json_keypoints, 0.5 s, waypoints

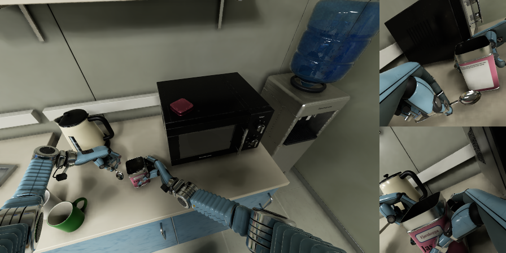R 452 224 52, -23 90 -37, 97 25 1, 77, tips 16 42 128, 24 134 128, 6 136 128, -11 136 123, -27 133 106. L 483 352 51, -17 -20 -97, -73 69 -2, 0, tips 19 -76 126, 18 -93 127, 7 -67 79, -10 -64 58, -22 -63 51. Camera 103 2 691, 71 1 -70, 2 -100 0
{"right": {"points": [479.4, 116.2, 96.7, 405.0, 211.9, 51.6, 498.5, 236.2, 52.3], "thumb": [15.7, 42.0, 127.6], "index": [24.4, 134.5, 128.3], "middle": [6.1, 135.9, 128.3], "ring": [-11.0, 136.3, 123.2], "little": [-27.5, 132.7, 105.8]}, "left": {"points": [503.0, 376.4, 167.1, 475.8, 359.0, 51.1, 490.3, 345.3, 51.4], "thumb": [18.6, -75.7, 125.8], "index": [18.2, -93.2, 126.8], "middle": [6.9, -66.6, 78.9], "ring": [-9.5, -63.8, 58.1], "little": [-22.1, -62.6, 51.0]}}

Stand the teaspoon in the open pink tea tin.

{"right": {"points": [480.5, 117.2, 95.4, 412.6, 214.4, 50.6, 491.5, 235.1, 50.4], "thumb": [16.3, 58.9, 128.2], "index": [23.7, 116.2, 128.9], "middle": [5.8, 125.6, 128.2], "ring": [-10.7, 132.0, 123.4], "little": [-27.5, 132.6, 105.8]}, "left": {"points": [501.9, 376.5, 182.0, 476.1, 359.3, 65.6, 490.6, 345.2, 66.2], "thumb": [17.2, -80.6, 123.9], "index": [19.2, -86.9, 124.9], "middle": [6.8, -66.6, 75.8], "ring": [-9.7, -64.5, 58.0], "little": [-21.3, -62.3, 51.3]}}
